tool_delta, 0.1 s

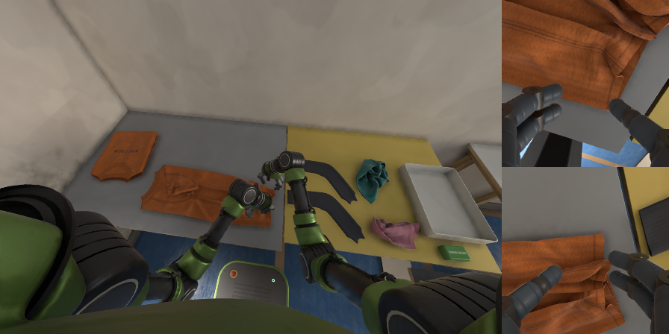R 94 766 414, 3 100 -2, 92 -3 -39, 47, tips 0 -33 146, 12 32 147, -12 32 147. L 35 767 271, -4 100 0, 99 4 13, 47, tips 0 33 146, 12 -31 147, -12 -31 147. Base. Head 8 56. Camera 854, 0 83 56, 100 0 0

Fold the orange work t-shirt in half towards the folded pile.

R500487500500500500501t500500500i500500500m500500500 L500500500500500500501t500500500i500500500m500500500 B497491500
